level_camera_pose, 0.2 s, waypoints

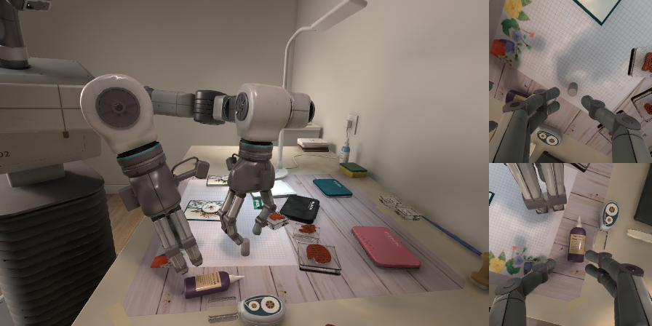R -91 255 318, 30 95 3, 41 -10 -91, 43, tips 0 -31 145, 12 30 147, -12 30 147. L 10 270 397, -7 100 -4, 84 8 54, 31, tips 0 25 146, 12 -24 147, -12 -24 147. Camera 328, 1 31 95, 100 -2 0
R477564330530595503541490409043t500500500i500500500m500500500 L503567349493600496584508554031t500500500i500500500m500500500

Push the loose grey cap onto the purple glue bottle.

R481568326531595501525493403044 L503567349493600495585508552031
